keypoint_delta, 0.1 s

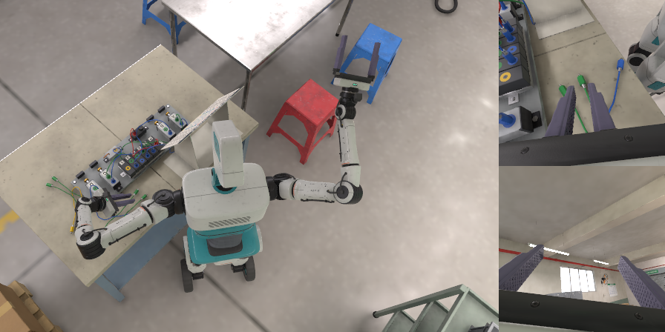R 525 1133 1066, 11 -63 77, 97 23 6, 128. L -370 1916 725, 60 68 42, 58 0 -82, 22. Base. Camera 1995, 9 90 43, 99 -10 0

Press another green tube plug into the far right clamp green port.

R500500500 L513516508505499493492499511
